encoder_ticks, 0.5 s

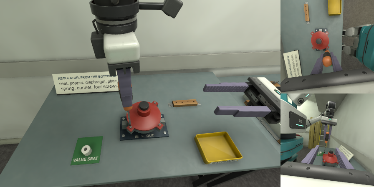R joints 5 66 -5 105 155 -74 96, 374 -201 240, 0 100 0, 100 0 0, 70. L joints 124 20 -97 102 -58 89 2, 367 36 254, 0 0 -100, -98 -20 0, 29. Torso joints 369. Base. Head 0 46. Camera 151 0 489, 70 0 -72, 0 -100 0
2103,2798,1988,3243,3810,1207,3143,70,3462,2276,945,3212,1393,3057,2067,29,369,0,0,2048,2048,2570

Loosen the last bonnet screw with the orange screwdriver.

2102,2797,1988,3243,3810,1207,3142,70,3357,2277,1061,3208,1315,3143,1351,0,369,0,0,2048,2046,2569
